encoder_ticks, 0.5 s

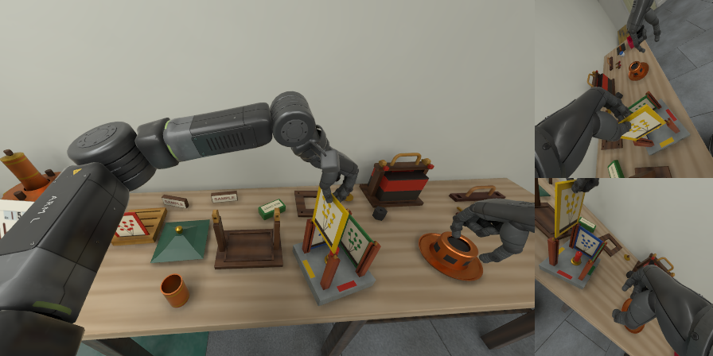R joints 79 85 -64 120 89 -67 11, 401 -338 303, -1 -1 -100, 91 42 -1, 25, tips 15 19 124, 15 75 125, 6 43 74, -10 40 66, -21 39 59. L joints 98 22 -82 98 88 -63 16, 446 -64 340, 1 -3 -100, -46 89 -3, 0, tips 14 -39 124, 23 -54 125, 6 -54 125, -10 -43 56, -22 -41 51. Torso joints 352. Base. Camera 81 15 658, 78 16 -61, 20 -98 0
2942,3011,1317,3411,3059,1288,2176,25,15,19,124,15,75,125,6,43,74,-10,40,66,-21,39,59,3161,2299,1120,3158,3053,1337,2231,0,14,-39,124,23,-54,125,6,-54,125,-10,-43,56,-22,-41,51,352,0,0,2048

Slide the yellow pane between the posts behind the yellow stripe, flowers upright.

2942,3011,1317,3411,3059,1288,2176,25,15,19,124,15,75,125,6,44,74,-10,40,66,-21,40,59,3146,2300,1112,3166,3036,1348,2237,0,15,-52,119,23,-49,123,5,-47,122,-10,-43,56,-21,-41,51,352,0,0,2048
